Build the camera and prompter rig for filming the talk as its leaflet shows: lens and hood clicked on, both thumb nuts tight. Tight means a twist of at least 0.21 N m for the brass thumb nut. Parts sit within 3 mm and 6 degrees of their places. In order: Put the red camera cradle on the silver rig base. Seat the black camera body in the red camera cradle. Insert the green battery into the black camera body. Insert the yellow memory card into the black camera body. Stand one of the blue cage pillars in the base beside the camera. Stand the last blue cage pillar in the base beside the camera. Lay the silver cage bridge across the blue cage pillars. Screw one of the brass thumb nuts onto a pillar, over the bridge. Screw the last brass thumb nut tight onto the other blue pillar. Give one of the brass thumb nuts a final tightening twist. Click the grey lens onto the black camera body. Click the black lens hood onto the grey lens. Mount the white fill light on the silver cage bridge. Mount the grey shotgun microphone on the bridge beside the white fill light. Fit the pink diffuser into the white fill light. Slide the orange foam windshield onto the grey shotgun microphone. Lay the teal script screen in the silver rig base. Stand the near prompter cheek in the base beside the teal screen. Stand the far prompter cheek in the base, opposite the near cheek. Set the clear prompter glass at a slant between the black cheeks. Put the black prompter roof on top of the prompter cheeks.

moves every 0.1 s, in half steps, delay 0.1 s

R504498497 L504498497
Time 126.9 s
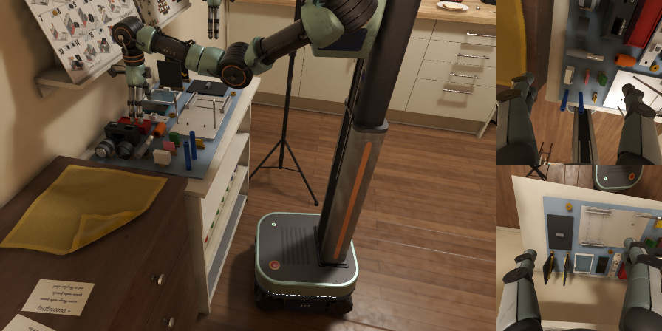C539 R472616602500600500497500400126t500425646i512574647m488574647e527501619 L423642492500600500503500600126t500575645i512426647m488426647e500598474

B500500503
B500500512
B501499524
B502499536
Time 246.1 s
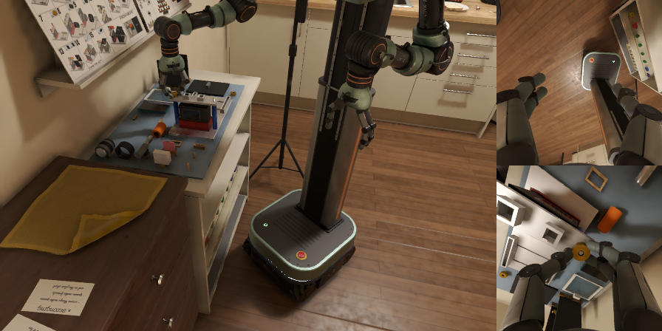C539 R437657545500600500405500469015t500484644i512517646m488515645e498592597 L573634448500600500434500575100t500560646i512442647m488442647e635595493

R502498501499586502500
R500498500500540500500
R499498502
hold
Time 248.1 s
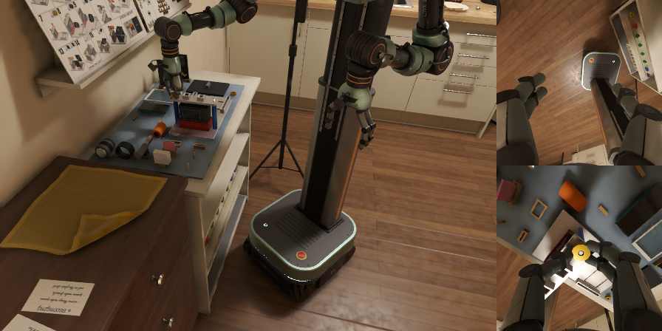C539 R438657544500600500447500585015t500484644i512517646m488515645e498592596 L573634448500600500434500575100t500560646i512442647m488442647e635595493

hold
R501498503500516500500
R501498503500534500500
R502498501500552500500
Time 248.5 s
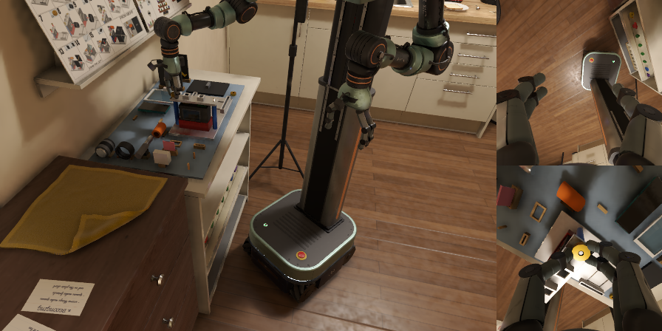C539 R438657544500600500454500589015t500484644i512517646m488515645e498592596 L573634448500600500434500575100t500560646i512442647m488442647e635595493

R502498501500562500500
R502498501500544500500
hold
hold
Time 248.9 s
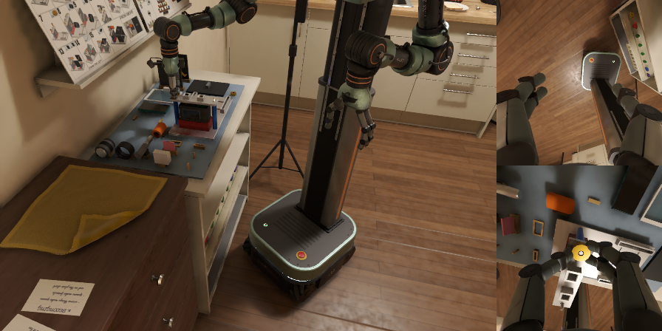C539 R437657544500600500486500599015t500484644i512517646m488515645e498593595 L573634448500600500434500575100t500560646i512442647m488442647e635595493

hold
R502498501500516500500
R502498501500534500500
R502498501499554502500
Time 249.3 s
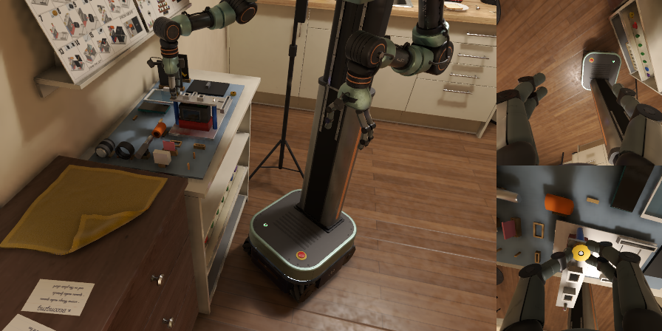C539 R437657544500600501494499600015t500484644i512517646m488515645e498593595 L573634448500600500434500575100t500560646i512442647m488442647e635595493

R502498501499564502500
R502498501500544500500
hold
hold
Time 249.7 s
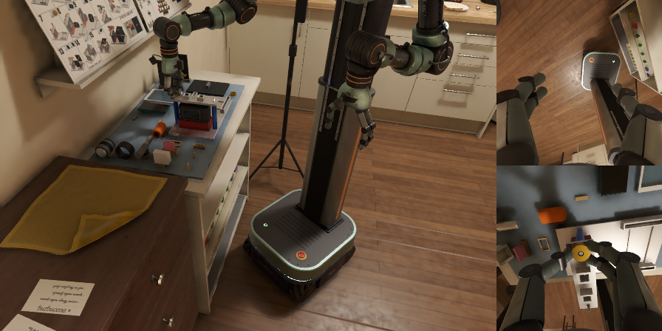C539 R437657544500600501527500596015t500484644i512517646m488516645e498593595 L573634448500600500434500575100t500560646i512442647m488442647e635595493

hold
Rt500516493i500486495m500488496
R503496502t500501500i500499500m500499500
R503494502t500499500i500501500m500501500
R503492502500498500500t500498500i500503500m500502500
R502484501500480500500t500499499
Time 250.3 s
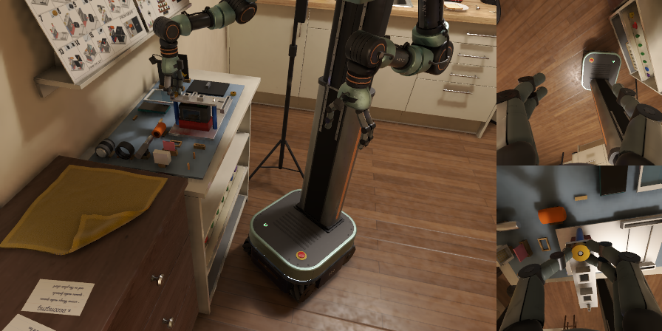C539 R437657544500600501527500596019t500482645i512518646m488517646e498593595 L573634448500600500434500575100t500560646i512442647m488442647e635595493

R500476500500456500500
R502480501500426500500
R502490501500404500500t500499500m500502500
R503498502500398500500t500498501i500501500m500503500
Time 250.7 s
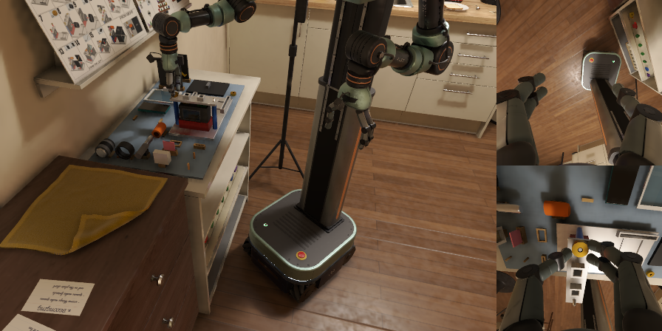C539 R437654544500600501495499600021t500481644i512520646m488518646e497592596 L573634448500600500434500575100t500560646i512442647m488442647e635595493

R502498501500392500500t500497501
R503498502500394500500m500502501
R503498502500392500500
R503498502500394500500
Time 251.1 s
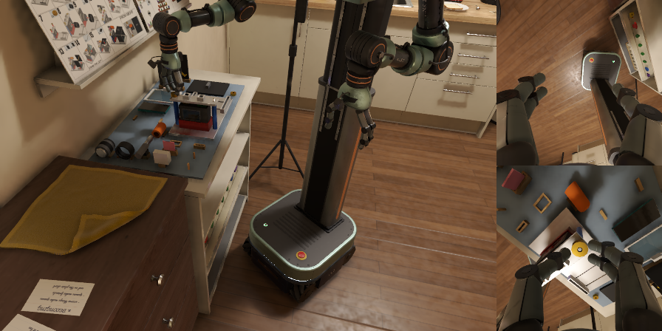C539 R437654544499600501427499568026t500478645i512521646m488521646e497592597 L573634448500600500434500575100t500560646i512442647m488442647e635595493

R501498503500392500500
R501498503500394500500
R501498503501400498500
R502498501500436500500
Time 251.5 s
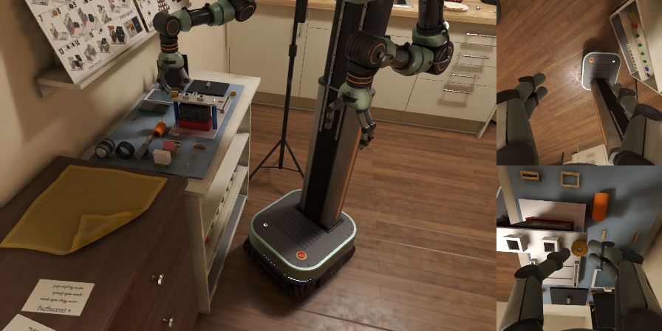C539 R437654545499600500400499496026t500478645i512521646m488522647e497591598 L573634448500600500434500575100t500560646i512442647m488442647e635595493

R502498501500478500500
R503498502500496500500
hold
hold
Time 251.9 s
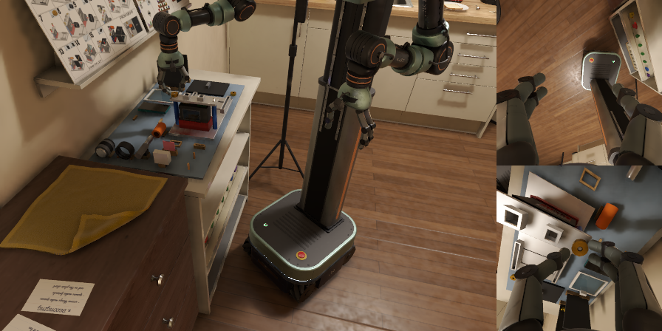C539 R437654545500600500405500468026t500478645i512521646m488522647e497591598 L573634448500600500434500575100t500560646i512442647m488442647e635595493

hold
R503512502t500504501i500496501m500494500
R503524504
R503520504t500505500i500495500m500494500
R503506502500502500500t500501499i500498499m500499499
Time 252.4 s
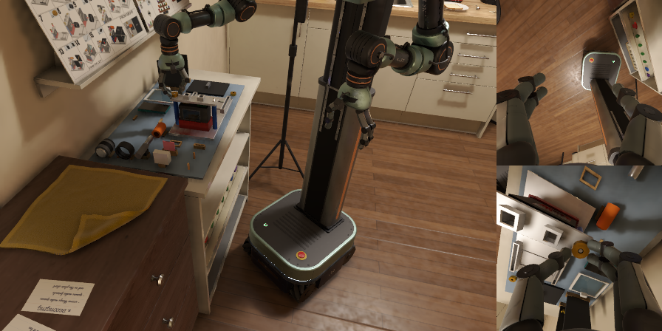C539 R437657545500600500405500468021t500481646i512520647m488517647e498592597 L573634448500600500434500575100t500560646i512442647m488442647e635595493

R504502500500516500500t500512495i500490497m500492497
R504502500500536500500t500522490i500482493m500484493
R504500500500556500500t500531483i500475489m500476489
R504500500500566500500t500531482i500474488m500476488
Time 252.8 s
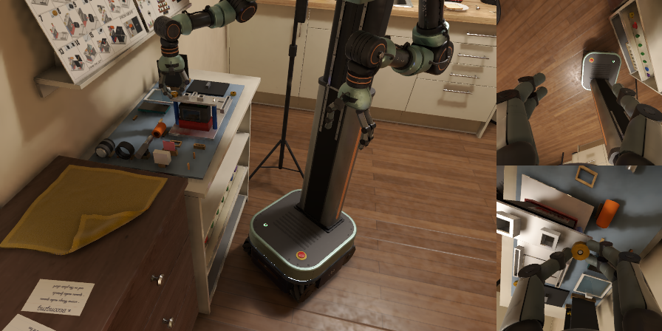C539 R437657545499600500402499480017t500483645i512518646m488516646e498592597 L573634448500600500434500575100t500560646i512442647m488442647e635595493

R504500497500548500500i500473488m500481491
Rt500529484m500486494
hold
hold
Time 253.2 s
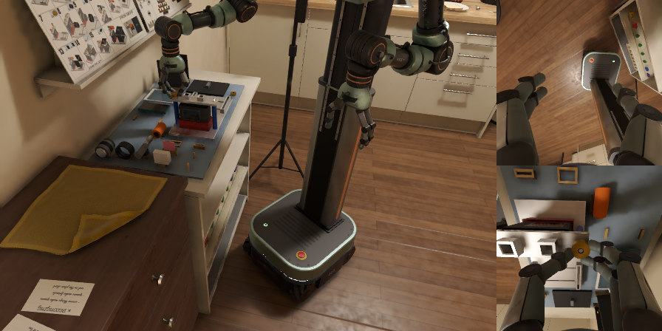C539 R438657546499600500401499511013t500485644i512519646m488509644e498592597 L573633449500600500434500575100t500560646i512442647m488442647e635595493

R500498496500514500500
R501498494500528500500
R501498494498540499500
R501498494498546499500
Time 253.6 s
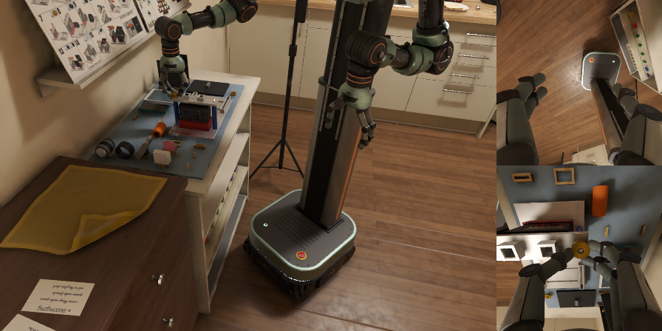C539 R438657546499600501402499520013t500484644i512519646m488509644e498592597 L573633449500600500434500575100t500560646i512442647m488442647e635595493

R500498496500534500500t500528485m500487494
Ri500473488
Rt500527485i500470486m500488495
Rt500525486i500468485m500498500
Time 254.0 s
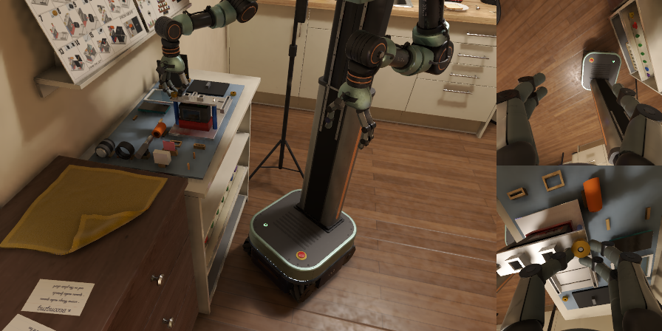C539 R438657546500600501408500540010t500486644i512521647m488503642e498592597 L574633449500600500434500575100t500560646i512442647m488442647e635595493

Rt500523488i500468486m500507505
Rt500521490i500472489m500498499
Rt500515493i500479493m500498499
Rt500505498i500493498m500499499
R495496493t500499500i500501500m500501500
R495494493t500498500i500502500m500503501
R497492494t500498500i500503500m500505501
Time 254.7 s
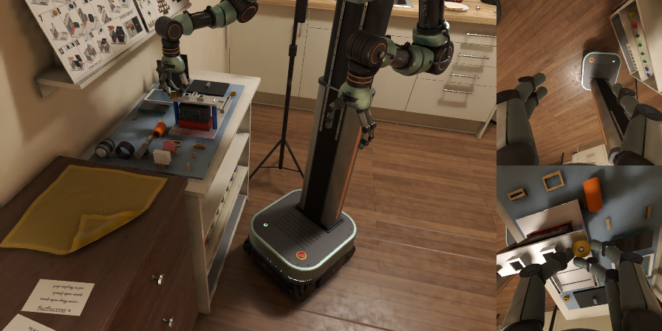C539 R438657546500600501409500541010t500484644i512523647m488498640e498592597 L574633449500600500434500575100t500560646i512442647m488442647e635595493

R495482493497484501500t500498499i500503500m500506501
R495474493497466501500m500506501
R497478494497444501500t500499499i500500499m500506501
R500490500500426500500t500499500i500496499m500511503
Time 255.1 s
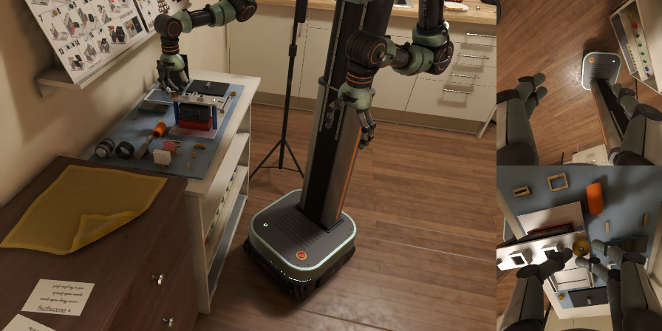C539 R438654545500600500404500530016t500482644i512526647m488502640e497591598 L573633449500600500434500575100t500560646i512442647m488442647e635595493

R502498501500420500500t500497501m500513504
R502498501500424500500t500497502m500513505
R502498501500452500500m500510504
Rt500498501i500499500
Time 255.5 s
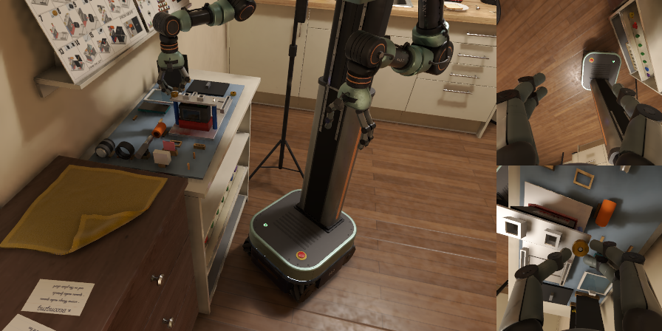C539 R437654545500600500403500475023t500479644i512523647m488515644e497591598 L573634448500600500434500575100t500560646i512442647m488442647e635595493

Rm500504501
R502498501500500500500
hold
hold
R503512502t500505500i500495500m500496500
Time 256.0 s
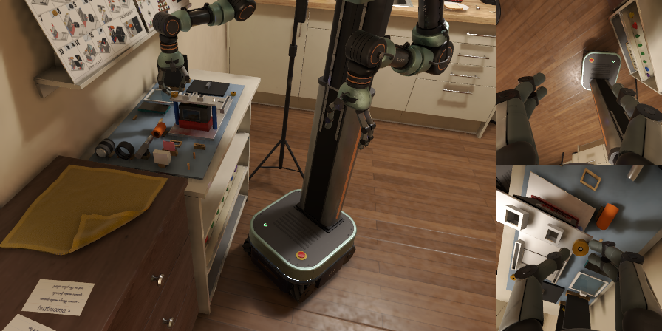C539 R437654545500600500405500468027t500477645i512522647m488521646e497591598 L573634448500600500434500575100t500560646i512442647m488442647e635595493

R503524504
R503518504t500505500i500495500m500495500
R501506503500502500500t500505500i500501500m500495500
R503500504500516500500t500501500i500499500m500499500
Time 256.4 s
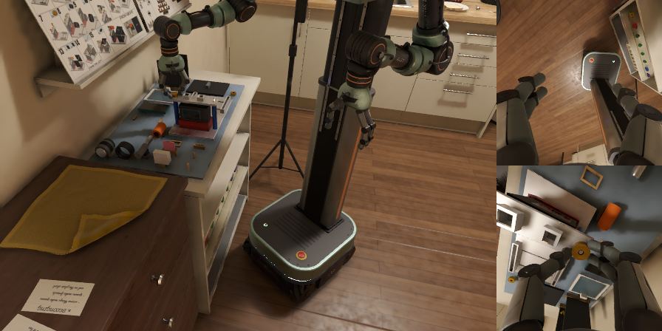C539 R437657545500600500405500468021t500481646i512520647m488518646e497592597 L573634448500600500434500575100t500560646i512442647m488442647e635595493

R503500502502536501500t500514494i500489496m500491496
R502502501502556501500t500525487i500478491m500482492
R503500502500566500500t500530483i500473488m500478489
R503500502500548500500
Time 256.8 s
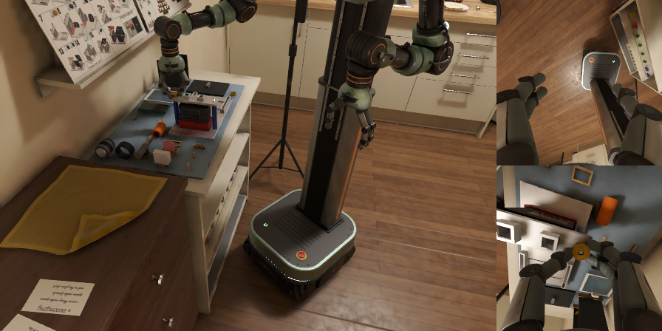C539 R438657546500600501400500498016t500484645i512519646m488515645e498592597 L573634448500600500434500575100t500560646i512442647m488442647e635595493

Rt500530482i500471487m500482492
R500498496t500529483i500470487m500489496
Rm500490497
hold
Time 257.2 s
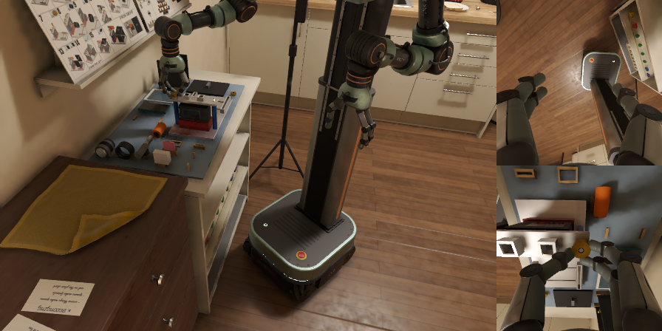C539 R438657546500600501401500512011t500486644i512520646m488508643e498592597 L573633449500600500434500575100t500560646i512442647m488442647e635595493

Rt500527484m500491496
Rt500521489i500477491m500493497
R500496496t500507497i500492498m500498499
Rt500499500i500501500m500501500
Rt500498500i500502500m500502500
R500494496t500498500i500503500m500503500
R500478496t500498500m500503500
R503460499t500497500i500503500m500504501
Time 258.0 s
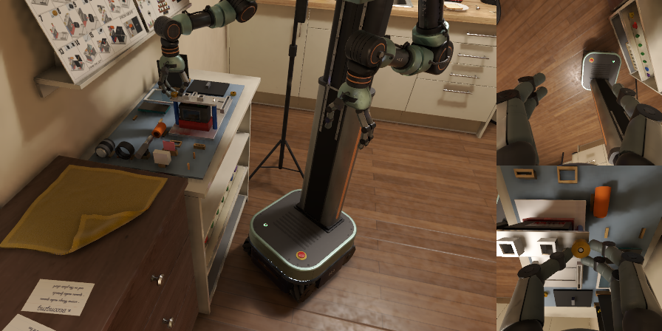C539 R438657546500600501401500512017t500482644i512523647m488510643e498592597 L573633449500600500434500575100t500560646i512442647m488442647e635595493

R520464521t500492500i500505500m500513502
R540480548t500492501i500503500m500514502
R555496570i500501500m500511502
R565506580498498499500
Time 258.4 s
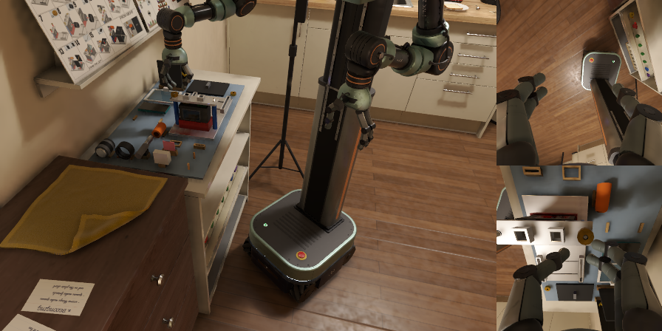C539 R443651552500600501401500512033t500475645i512527647m488523645e498584612 L573634448500600500434500575100t500560646i512442647m488442647e636595493

R569516585498486499500
R567524581500472500500t500499500
R566534578500458500500m500501500
R563540575500450500500
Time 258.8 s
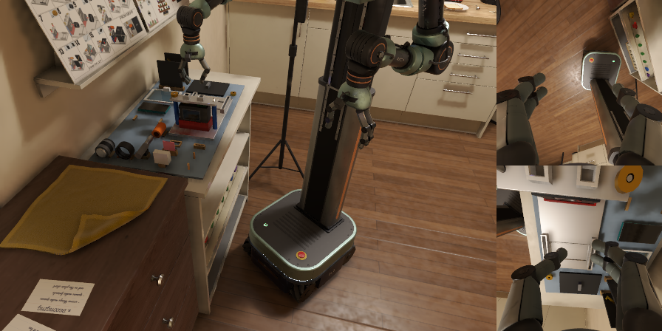C539 R457655570499600500400499498036t500473645i512527647m488525646e500567632 L573633449500600500434500575100t500560646i512442647m488442647e635595493

R563546576500444500500
R561550576500442500500
R561550576501440498500
R559550575501442498500
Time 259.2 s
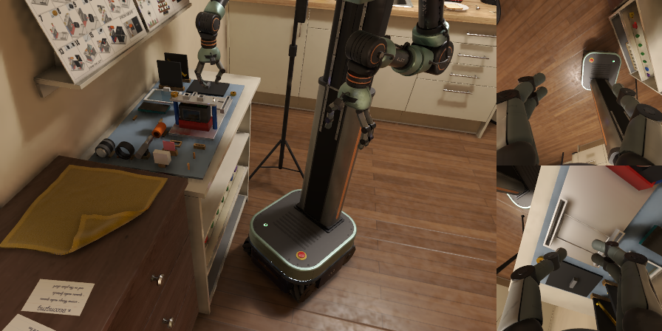C539 R470666586499600500410500457037t500473645i512527647m488526646e506558639 L573633449500600500434500575100t500560646i512442647m488442647e635595493

R560546577500444500500
R561544580500446500500
R558538576500456500500
R551532568500466500500
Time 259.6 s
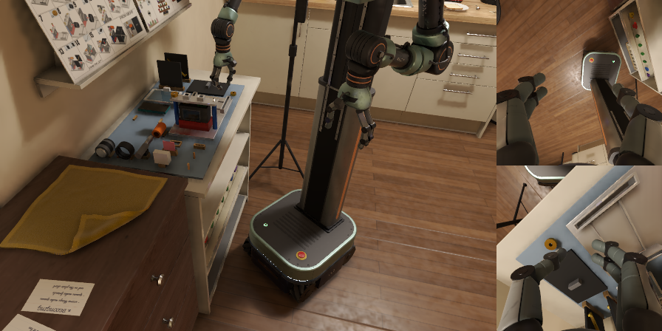C539 R483676603500600500434500425037t500473645i512527647m488526646e515555642 L573633449500600500434500575100t500560646i512442647m488442647e635595493

R539520549500482500500
R524512532502494501500
R512504516
R503500502
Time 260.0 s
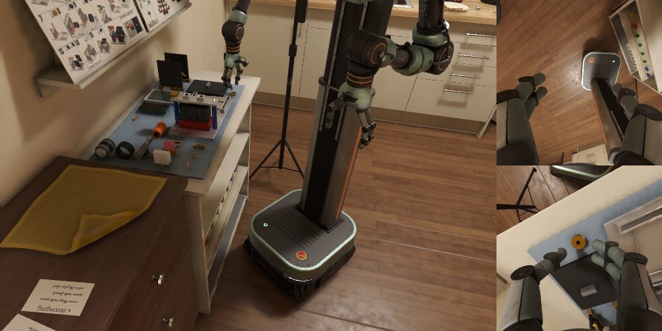C539 R490681613499600500443500418037t500473645i512526647m488526646e519555643 L573633449500600500434500575100t500560646i512442647m488442647e635595493

hold
hold
hold
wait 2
R499498497
